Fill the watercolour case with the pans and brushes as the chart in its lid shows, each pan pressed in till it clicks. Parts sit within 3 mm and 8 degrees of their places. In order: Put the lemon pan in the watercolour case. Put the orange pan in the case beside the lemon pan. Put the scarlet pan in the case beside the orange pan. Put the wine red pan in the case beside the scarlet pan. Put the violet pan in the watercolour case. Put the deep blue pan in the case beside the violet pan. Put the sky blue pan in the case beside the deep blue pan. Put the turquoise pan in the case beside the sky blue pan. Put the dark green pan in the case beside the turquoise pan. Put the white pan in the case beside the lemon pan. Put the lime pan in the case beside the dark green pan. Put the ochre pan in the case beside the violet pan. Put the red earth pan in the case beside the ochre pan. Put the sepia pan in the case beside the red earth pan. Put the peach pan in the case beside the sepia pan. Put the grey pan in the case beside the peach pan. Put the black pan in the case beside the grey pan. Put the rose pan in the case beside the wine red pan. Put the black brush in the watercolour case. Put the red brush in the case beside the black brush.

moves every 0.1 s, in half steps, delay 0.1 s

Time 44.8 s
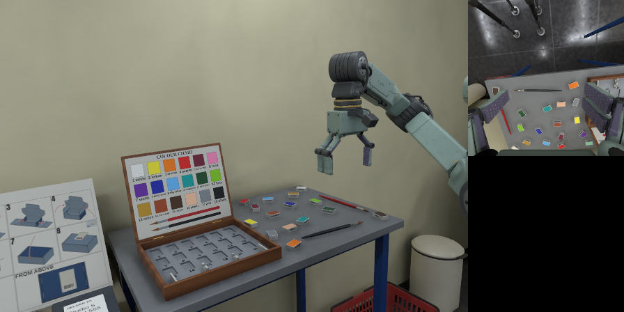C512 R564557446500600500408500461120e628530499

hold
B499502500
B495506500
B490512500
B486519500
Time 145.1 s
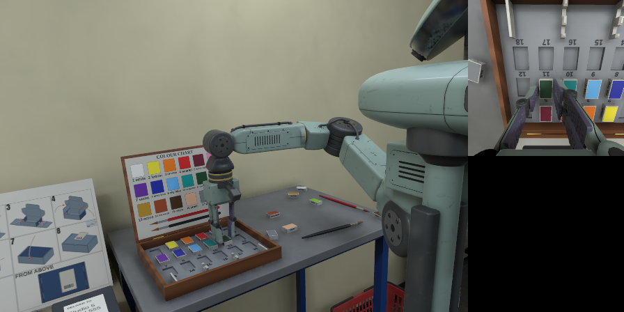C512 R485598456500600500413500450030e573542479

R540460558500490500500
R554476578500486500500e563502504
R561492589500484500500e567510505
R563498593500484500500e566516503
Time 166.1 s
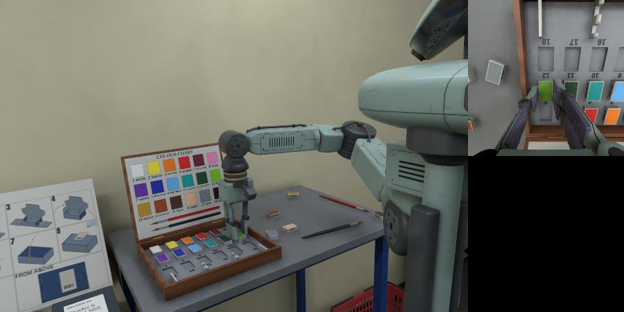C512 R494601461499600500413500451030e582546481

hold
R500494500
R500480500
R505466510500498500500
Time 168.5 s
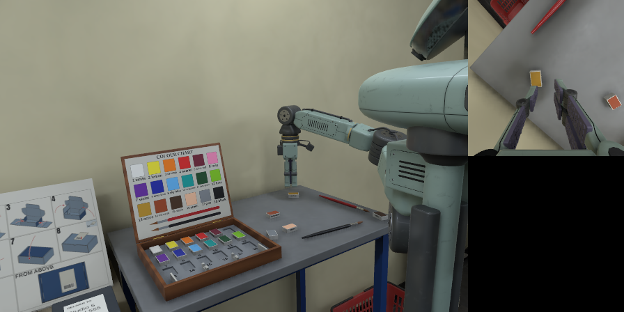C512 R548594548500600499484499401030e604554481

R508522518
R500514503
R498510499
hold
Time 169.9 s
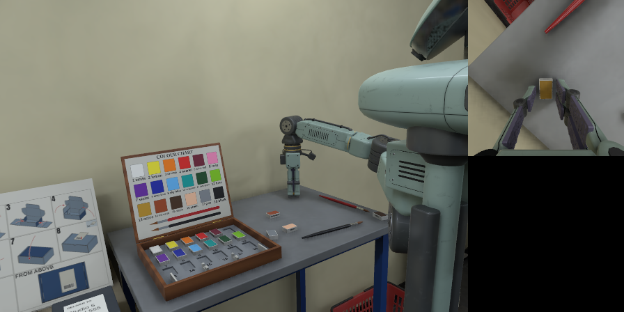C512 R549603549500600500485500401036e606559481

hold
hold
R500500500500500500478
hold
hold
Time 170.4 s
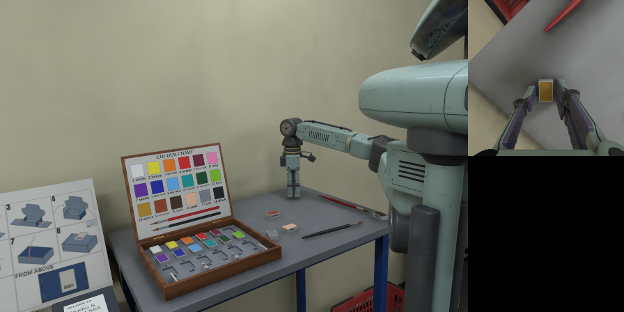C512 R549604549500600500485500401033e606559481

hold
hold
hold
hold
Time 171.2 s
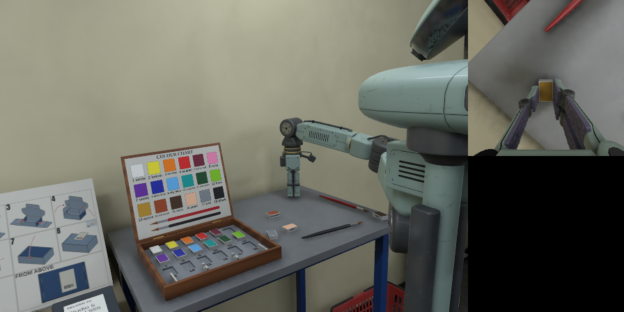C512 R549603549500600500485500401024e606558481

R486444483502504501500
R472436463500508500500
R454452440500512500500e501470493
R440472422500516500500e502474494
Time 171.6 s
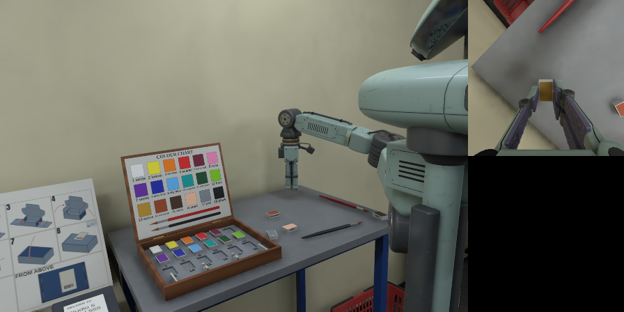C512 R545592544500600500481500402024e605553480

R437488414498518499500e505488494
R433496412497518500500e498494499
R433500412499518502500e490494502
R433500412499518502500e486492501
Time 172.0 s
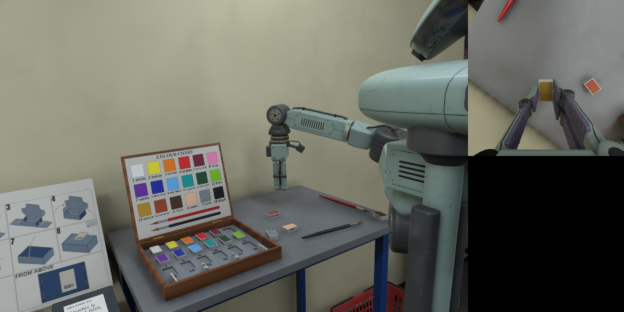C512 R529590523500600501467501405024e605550479

R435500413499518502500e479492503
R433500412497518500500e473490504
R435500416497518500500e468488504
R432502413500518500500e461484503
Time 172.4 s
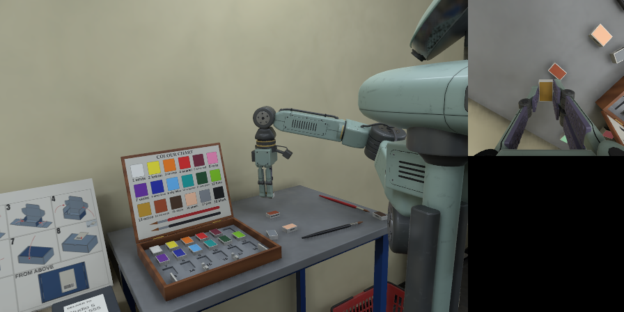C512 R517589507500600500457500410024e600548480

R434502414500518500500
R435500413499518502500
R437500414499518502500e452486501
R435500413499518502500e444480497
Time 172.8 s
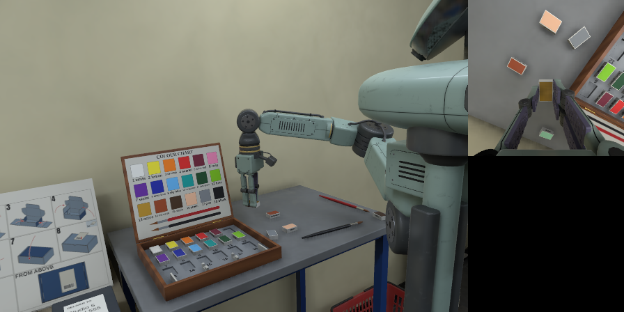C512 R502590486500600501444501417024e590545480

R433500412499518502500e439478495
R435500416500516500500
R435500416500516500500
R433500412499518502500
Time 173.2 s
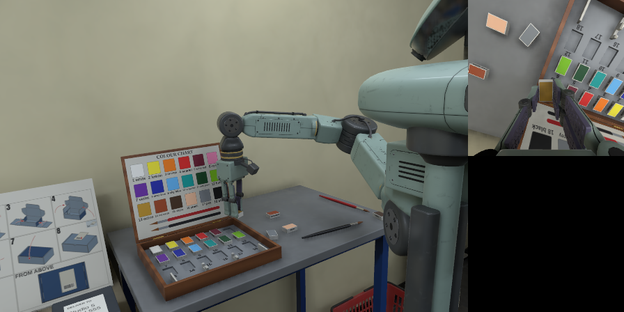C512 R489590470501600501435501424024e576541479

R435500413499518502500
R435500413499518502500e418506488
R435500413500518500500e414512484
R434500414500518500500e419500475
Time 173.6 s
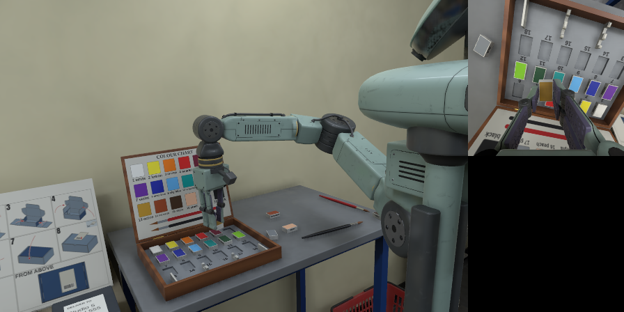C512 R474590449501600500424501435024e559541476

R434500414499518502500e421488466
R434500414500518503500
R437506414499518502500
R444514424500514500500
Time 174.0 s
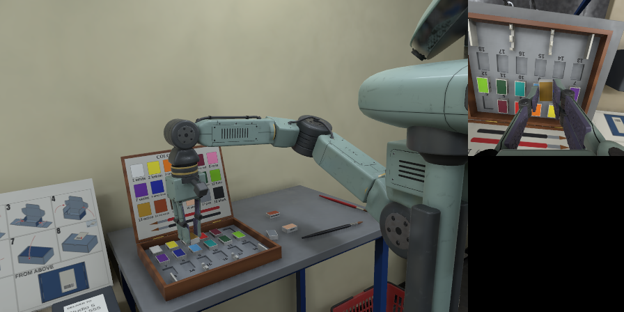C512 R461590433500600500417500444024e541539468

R457526442500510500500
R472530463500508503500e470506482
R489528485
R498518499
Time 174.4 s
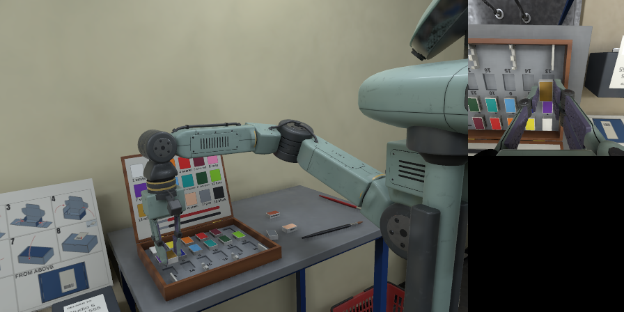C512 R453595422500600501413500451024e533541463

R500512503
R500506500
R500502500
hold
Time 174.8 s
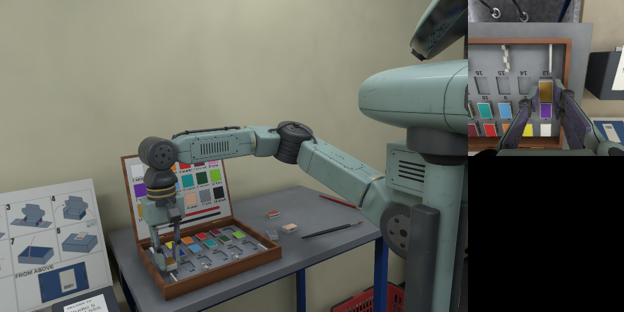C512 R453598422500600500413500451024e533542464

hold
R502508501
R502516501
R500518500
R500516500
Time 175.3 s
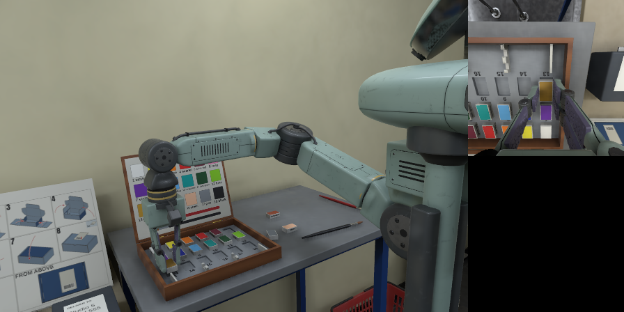C512 R453600422500600500413500451024e533543464

R501516498
R500520500
R500524500
R500532500
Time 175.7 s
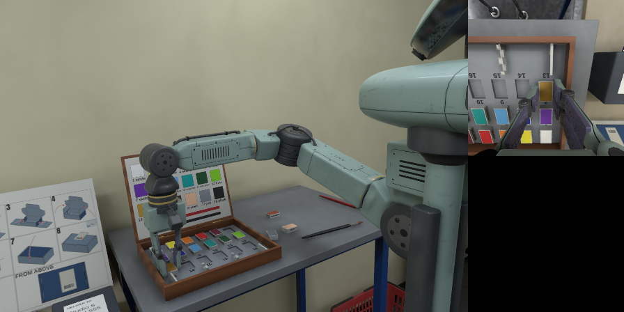C512 R453601422499600500413500451024e533544465

R500534500
R500532500
R500516500e501498498
R500500500e503492497
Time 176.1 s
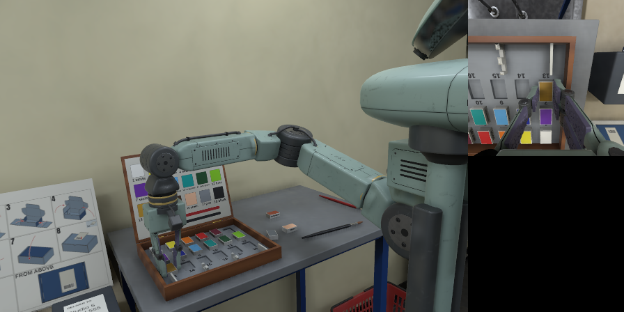C512 R453602422499600500413499451024e533544465

R500496500e501494498
hold
R500496500
hold
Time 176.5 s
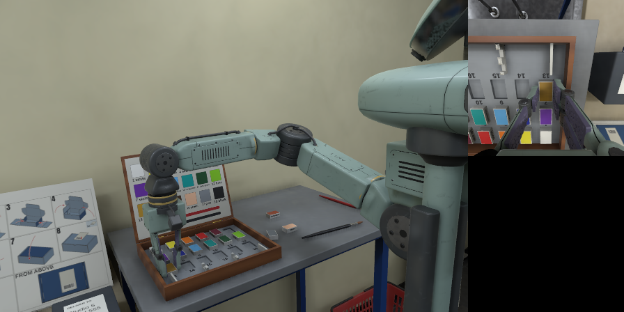C512 R453602422499600500413500451024e533543465

R500496500500500497510
R500496500500500497506
R500498500500500500500
hold
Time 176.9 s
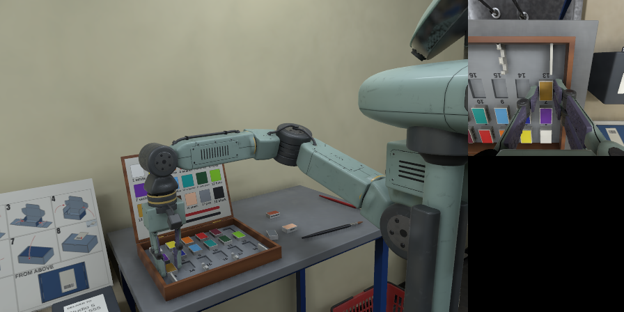C512 R453601422500600500413500451030e533543464

R500498500
R500488500
R503474503500498500500
R514460517500490500500
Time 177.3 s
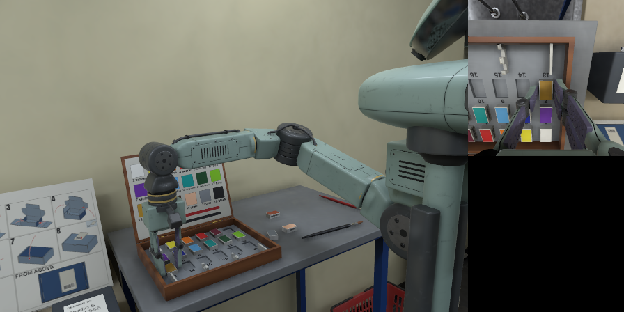C512 R453599422500600500413500451030e534542464

R528454535500482500500
R544466550500474500500e552488526
R553486561501468498500e561498534
R558496568501464498500e567510539
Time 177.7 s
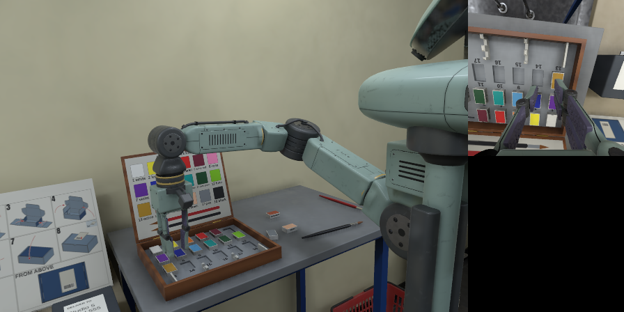C512 R460591430499600500421500438030e544540469

R559500569498462499500e570516539
R559500569498464499500e571516534
R558500568501464498500e568516529
R558500568501464498500e567520526
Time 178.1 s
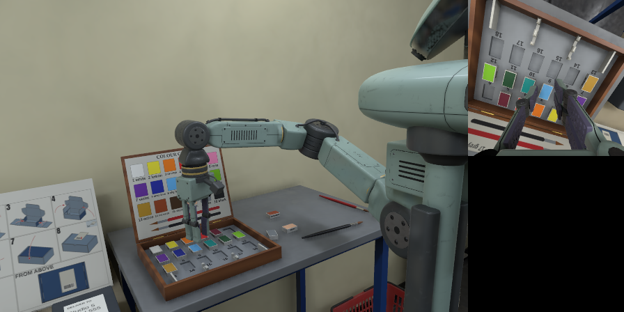C512 R473591445499600500441499419030e559544477

R559500566501464498500e566520522
R559502569500464500500e568520519
R558500568500464500500e568520516
R558500568501464498500e563520512
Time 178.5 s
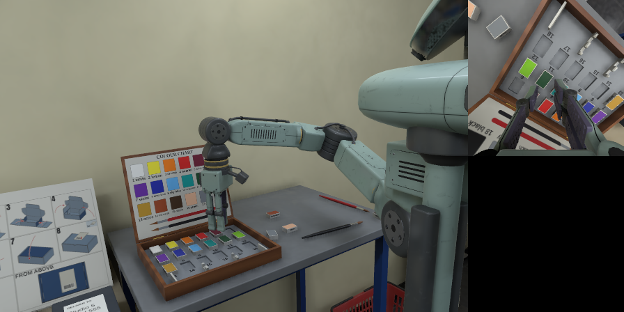C512 R485591459499600500464500407030e574548481

R559500569501462498500e562516508
R561500568500462497500e567494499
R558500568501464498500e565490495
R558500568500464500500e561504497
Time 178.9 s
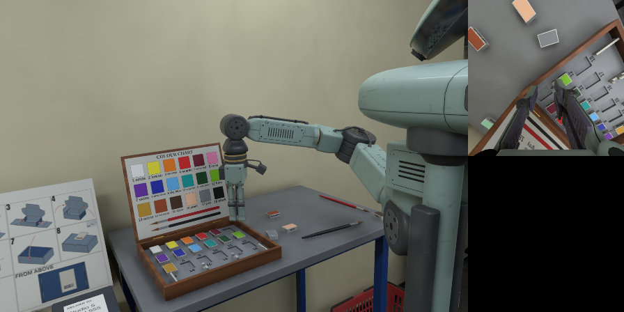C512 R498591474500600500491500400030e588549482

R558500568500464500500e558510497
R556500567501464498500e556492490
R559500569501462498500e553488487
R559502569500464500500e546506492
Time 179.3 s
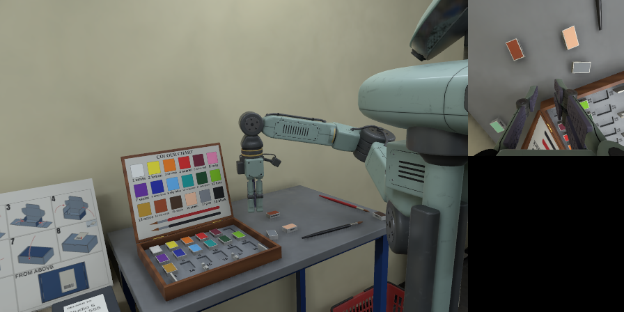C512 R510591488500600500518500402030e600549480

R558506565500464500500e541518495
R548514554501470498500e534512495
R537522542501476498500e530492489
R519524524e518490492
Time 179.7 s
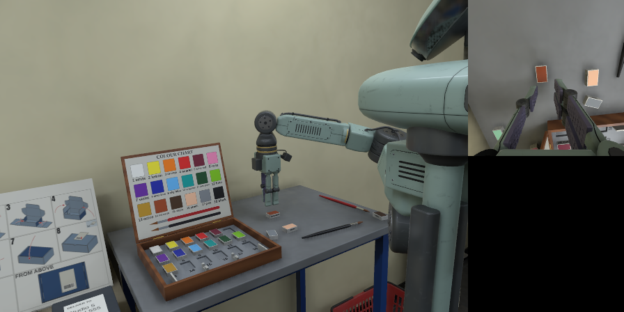C512 R522593501500600500541500409030e608551479

R506520508500496500500e508498497
R500514500
R500508500
hold
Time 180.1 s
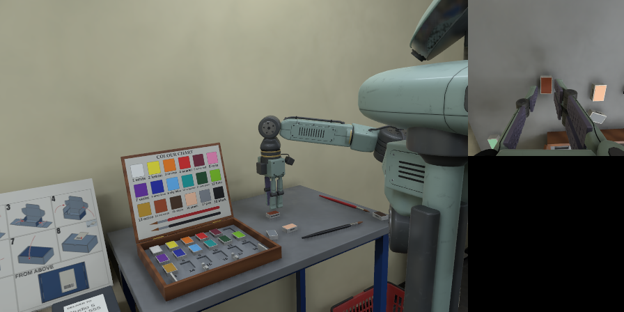C512 R523597503500600500544500410030e609551478

hold
hold
R500512500500500500506
R500526500
R500532500
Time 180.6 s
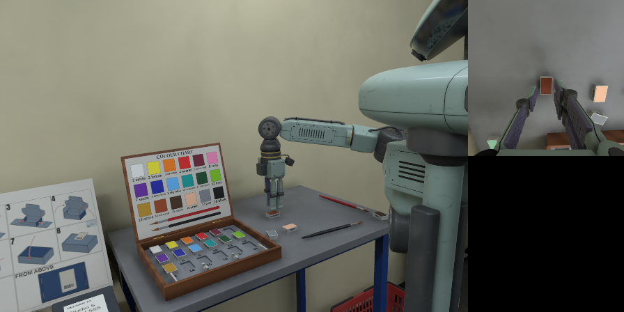C512 R523599503500600500544500410031e609553479

R500526500
R501516498
hold
hold
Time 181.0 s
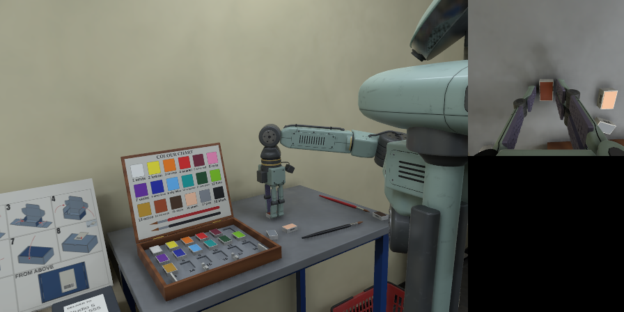C512 R524604503500600500544500410036e610555479

hold
R500500500501500498478
hold
hold
hold
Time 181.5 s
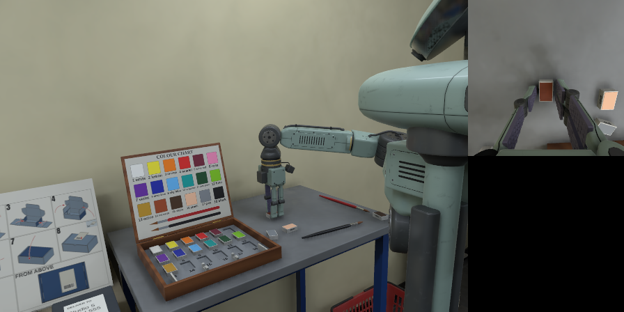C512 R524604503501600500544500410029e610554479

hold
hold
hold
hold
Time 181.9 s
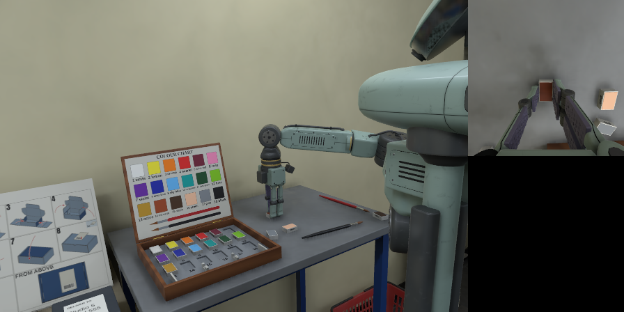C512 R524604503501600500544500410024e610554479

hold
hold
R500494500
R500484500
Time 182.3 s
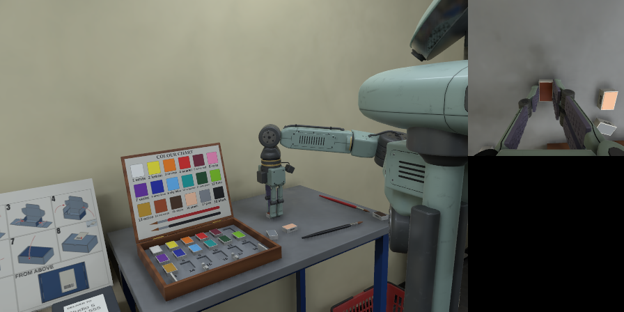C512 R524604503501600500544500410024e610554479

R495464496500502500500
R489440488500508500500e490464494
R476438469500516500500e482456493
R461454451500526500500e471462497
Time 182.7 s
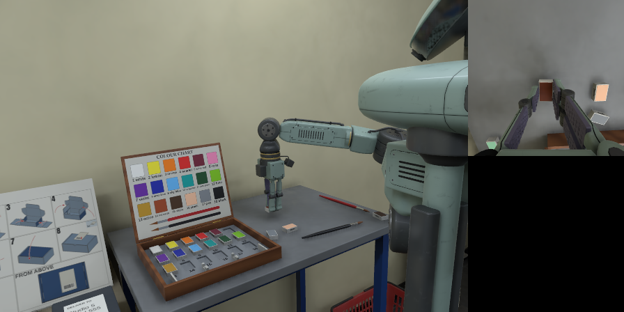C512 R522594502500600500540500409024e607548478

R450474439500534500500e464468499
R448492437500538500500e463474500
R448500435499538502500e463478500
R448500435499538502500e459478499
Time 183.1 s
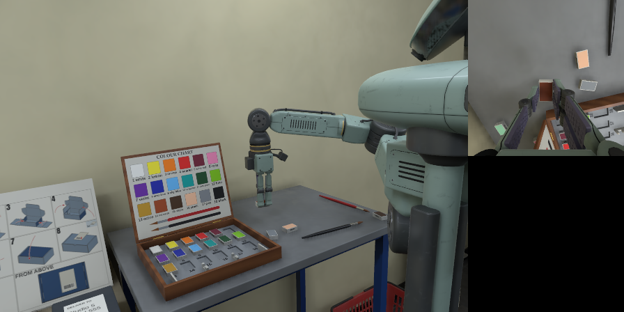C512 R512590489501600501516501401024e599542478

R448500435499536502500
R448500435500538500500e449498507
R448500435500538500500e445506509
R448500435499538502500
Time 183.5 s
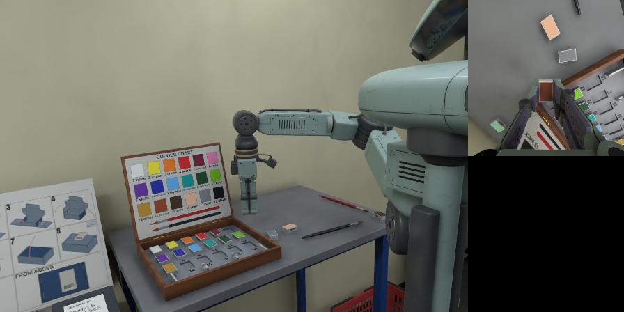C512 R501590475501600501489501401024e588540479

R447500436499536502500e445496500
R448500435500538500500e436508504
R448502437500538500500
R447500433499538502500
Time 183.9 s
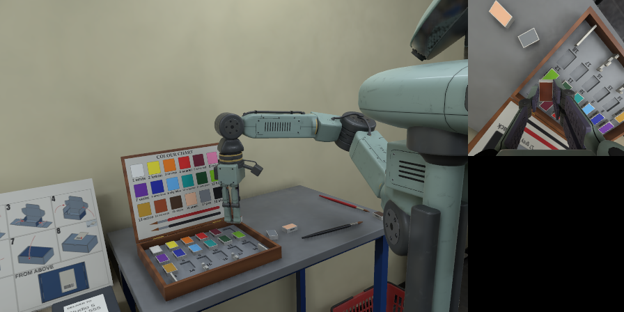C512 R488590459501600500459501409024e575540479

R448498435499538502500e433506493
R448500435499538502500e431510491
R447502436500536500500
R447500433502538501500
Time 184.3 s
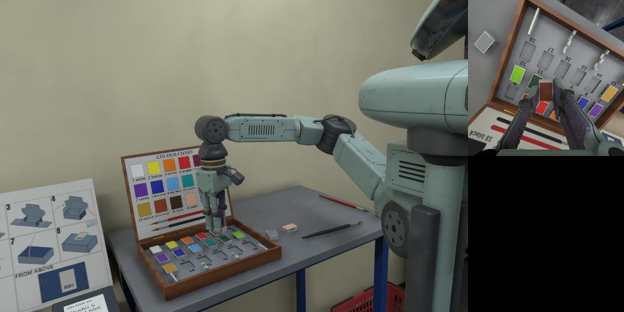C512 R478590447500600500438500421024e561540476

R449500433502538501500e430506480
R450504436499538502500e430516480
R452512443499534502500
R461526453499528502500
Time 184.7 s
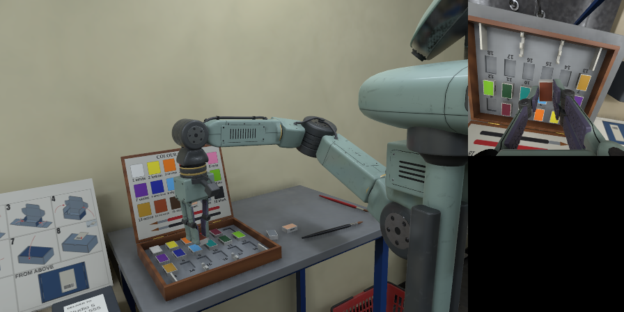C512 R467591433501600500419501441024e546541471

R475530468499518502500
R490528487
R498518499
R502512501500500500500
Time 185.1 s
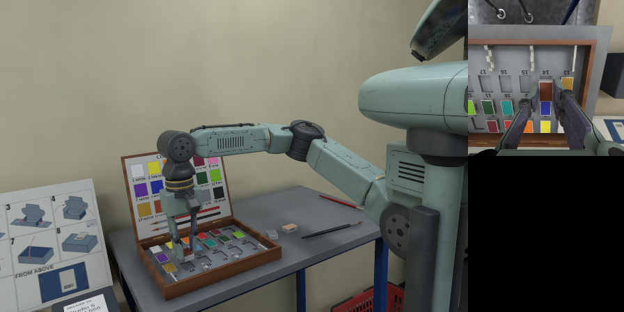C512 R463596427500600500413500450024e542543470

R500508500
R500504500
hold
hold
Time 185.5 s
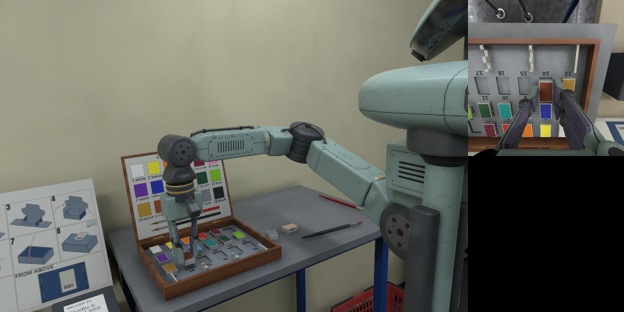C512 R463598427500600500413500450024e542543470

R501508498
R501516498
R500518500
R500514500
R500514500
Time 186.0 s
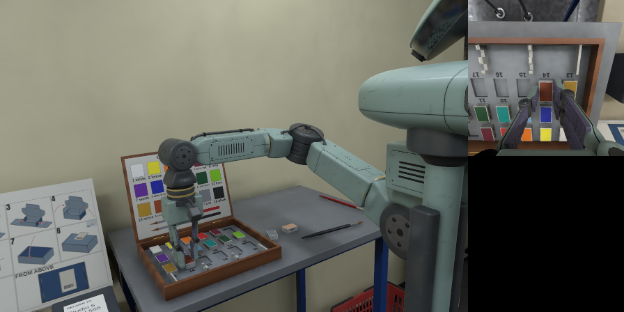C512 R463601427500600500413500450024e542545471

R500516500
R500524500e499504502
R500534500
R500534500
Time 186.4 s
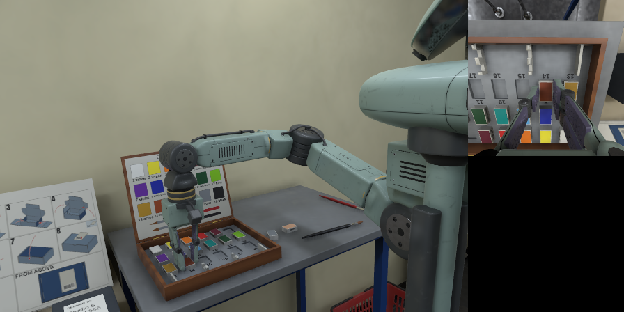C512 R463601427500600500413500450024e542545471

R500532500
R500516500
R500500500
R500496500
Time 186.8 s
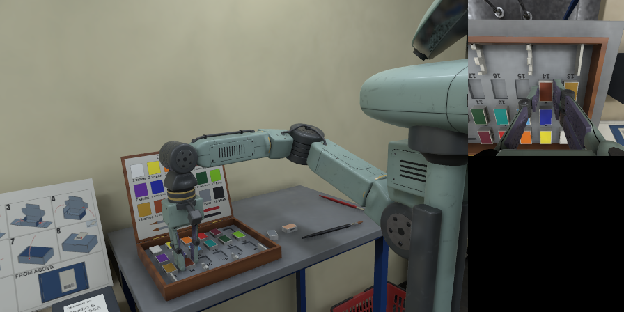C512 R463601427500600500413500450024e542545471

hold
hold
R500496500501500498510
R500496500501500498506
hold
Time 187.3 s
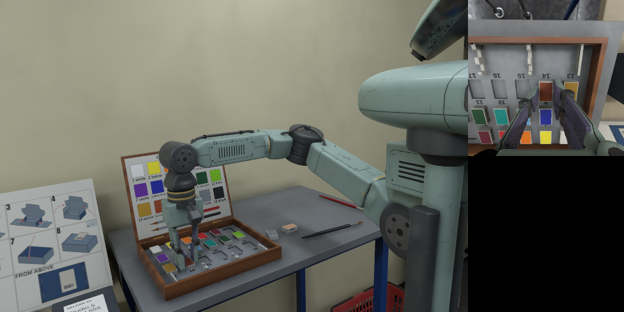C512 R463601427500600500413500450026e542545470

hold
R500494500
R500480500
R513466506
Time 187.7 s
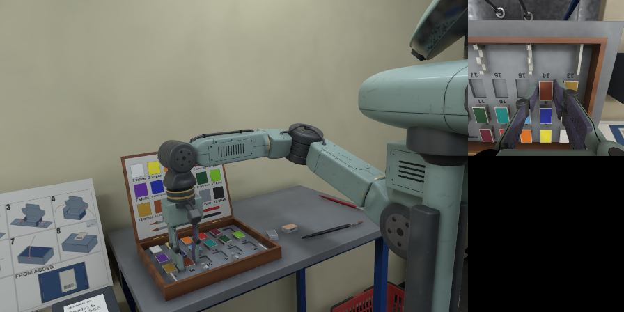C512 R463600427500600500413501450030e542544470

R537458516500502500500e540472508
R563462528500504500500
R585476536500506500500
R598492542500506500500
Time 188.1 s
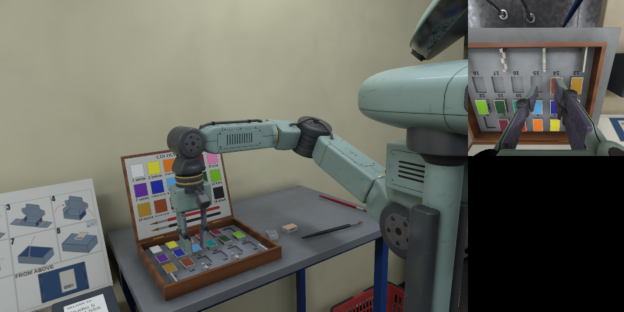C512 R472592431500600501412500452030e555539474

R604498544498506499500e610502528
R603500543498506499500e611502521
R600500543500506497500e610508515
R603500543500506497500e613514510
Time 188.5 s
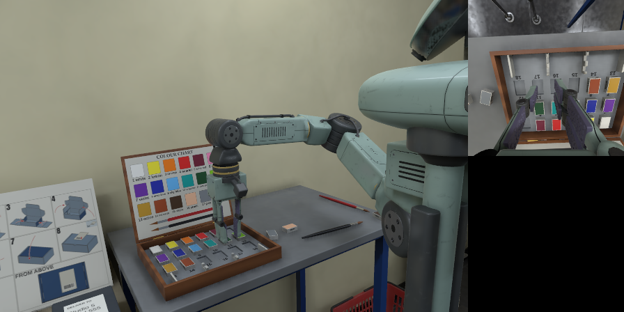C512 R494591441499600501410499456030e579541479

R601502545498506499500e614520502
R601502545498506499500e615522495
R601500545500506497500
R603500543501506498500
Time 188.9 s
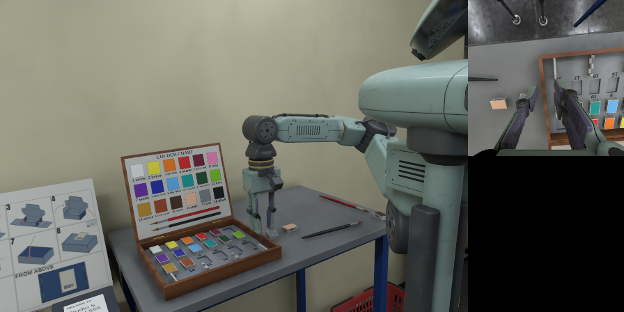C512 R516591450499600500408499460030e604545478

R603500543501506498500
R601500545e613514454
R601502545498504499500e617500437
R603500543498506499500e609490425
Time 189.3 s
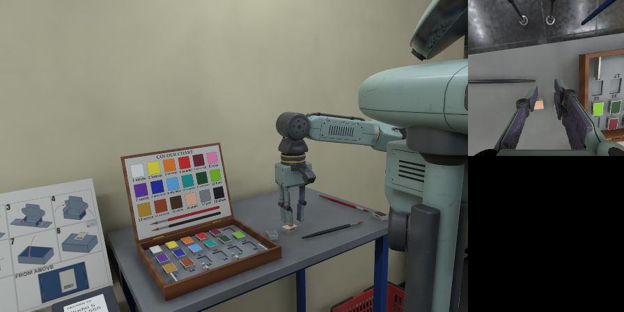C512 R538591459499600501407500463030e629549469

R603500543500506497500e602494421
R603500546501506498500e593492413
R601500545501506498500e581494411
R601500545500506497500e569504419
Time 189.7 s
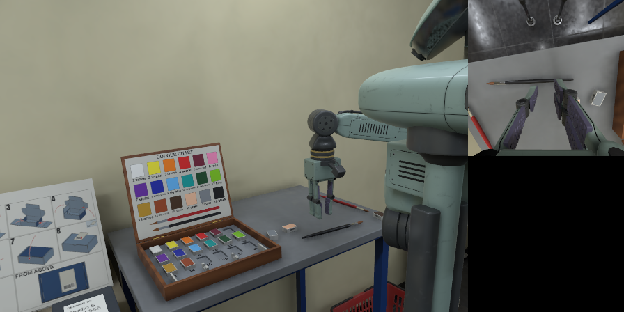C512 R560591469499600501405499468030e649548450

R600500543498506499500e557496417
R604500544500506500500e550500419
R604498544501506498500e544510430
R600502543501506498500e530494434
